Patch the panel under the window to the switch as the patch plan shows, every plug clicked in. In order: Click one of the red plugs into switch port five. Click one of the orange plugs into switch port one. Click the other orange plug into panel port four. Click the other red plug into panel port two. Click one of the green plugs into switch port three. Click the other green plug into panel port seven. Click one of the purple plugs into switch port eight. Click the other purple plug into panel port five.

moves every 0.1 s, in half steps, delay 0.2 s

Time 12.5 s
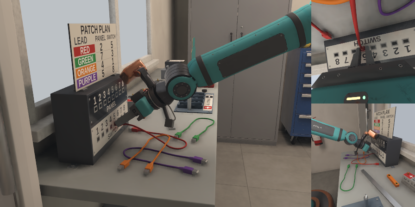C516 R469574451420557518478500402014

hold
hold
R503496499500500500500
hold
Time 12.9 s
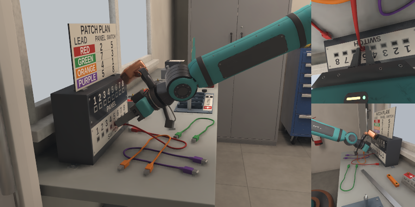C516 R469574451419556518478500402014

hold
hold
R503498499
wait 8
R502498501500500500510
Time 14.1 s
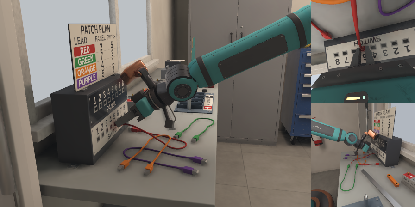C516 R469574451419556518478500402014

hold
hold
hold
hold
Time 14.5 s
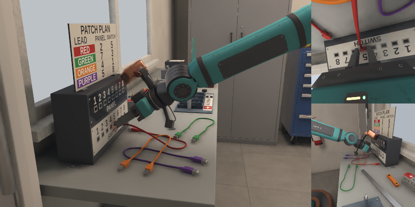C516 R469574451419556518478500402024

hold
R526482491
R549470486499498497503
R565468479499492490500
R561476477498484483500
R552488472495478476500
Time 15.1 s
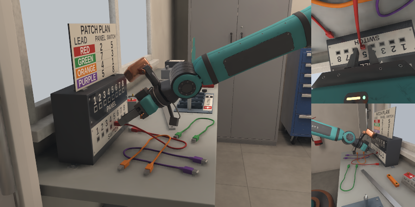C516 R473571450420557518479500402027

R545496468495472472500
R545502466497468469500
R544504467498466467500
R544504467498466467500
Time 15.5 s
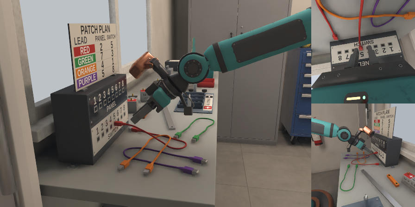C516 R482569445427568507492501400027

R544504467500464468500
R541506464503464470500
R539506460504462472500
R534506455505460475503
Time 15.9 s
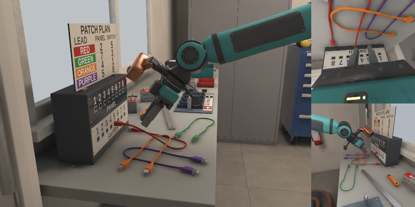C516 R490571440442581493513500401027

R528506449504456481500
R519506446504454489500
R509506443499454497500
R496504445495456504500
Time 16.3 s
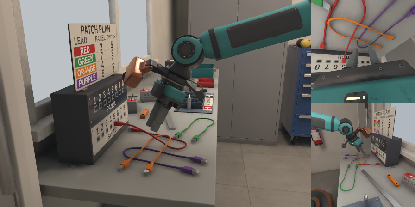C516 R495572432456588483536500407030

R486502451490458513500
R477500459487460518500
R472498468481462521500
R467496472477464524500
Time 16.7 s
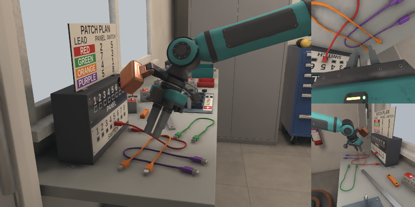C516 R494573423459586470559500419030

R464496478475466525500
R465494480475470525500
R466494483474472522500
R471494486476476518500
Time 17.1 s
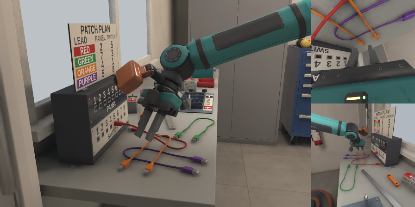C516 R488573418457575451575500434030

R476494489480480514500
R484494491486486508503
R491496495493492505500
R497498496496496503500
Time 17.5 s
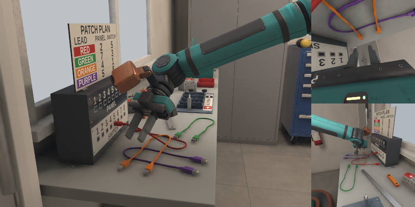C516 R483572416457563435584500445030

R499498497496498503500
hold
hold
hold
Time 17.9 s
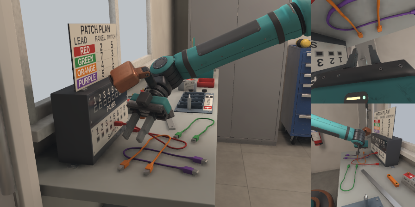C516 R482572415458561432585500447033

R498516495500498500500
R492534491
R486552485
R483556481500498500500
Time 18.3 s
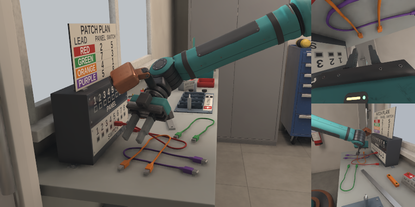C516 R482573415459560432585500448033

R485548478
R487536479
R490526481
R493518484
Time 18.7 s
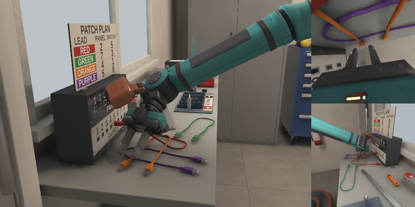C516 R479583412459560431586500449033

hold
hold
hold
R502498501500500500467
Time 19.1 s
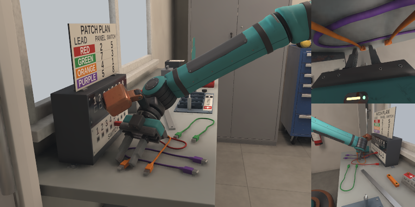C516 R477586409459560431586500449033

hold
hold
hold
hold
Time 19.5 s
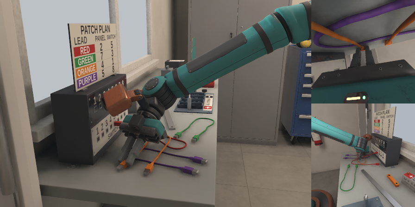C516 R477586409460560431586500449014

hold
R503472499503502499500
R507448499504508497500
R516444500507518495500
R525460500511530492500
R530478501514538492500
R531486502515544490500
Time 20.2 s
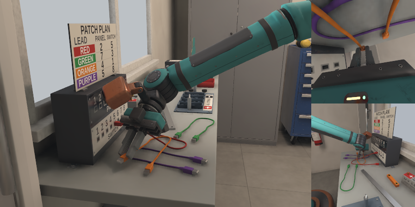C516 R478580409458562434584499445014

R533490503514544487500
R533490503512544486500
R529490505511544488500
R524490507508546491500
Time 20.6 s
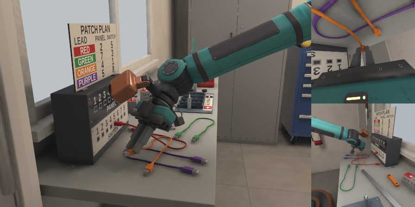C516 R483577410448570451568499427014

R514488508506546494500
R504486509501548498500
R494484510501546503500
R486486513499546506500
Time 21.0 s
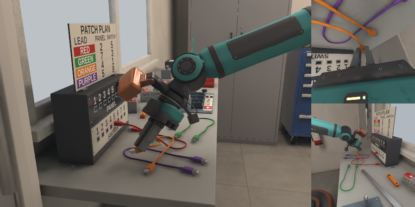C516 R487576411442576469547500411014

R478486515499546511500
R472486517498546515500
R468484516499544518500
R468484516499540518500
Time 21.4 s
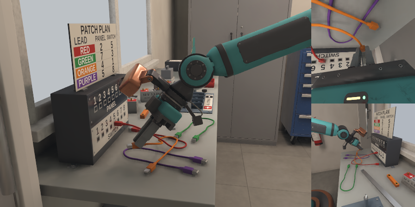C516 R485574413434574486521500402014

R468486516501538519500
R468486516501538519500
R461492517502534517500
R451500518502526513500
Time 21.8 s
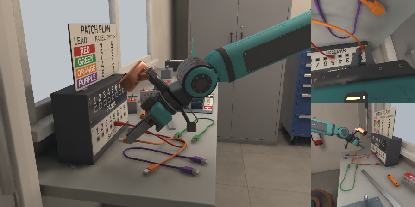C516 R479572416426567503496501400014

R452508516501516507500
R461510512
R477506508
hold
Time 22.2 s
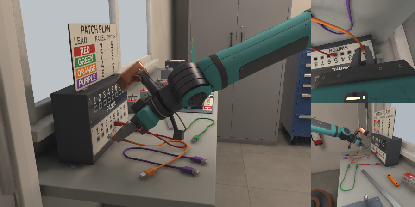C516 R471572418423561516480500402014

hold
hold
hold
hold
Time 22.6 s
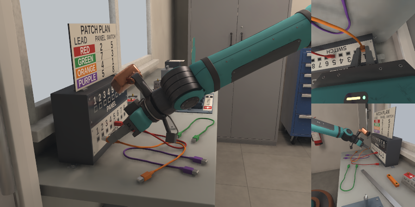C516 R468573419422561517479500402014

R500498500
R496498503500500496500
R494498503499500490500
R493500505496500486500
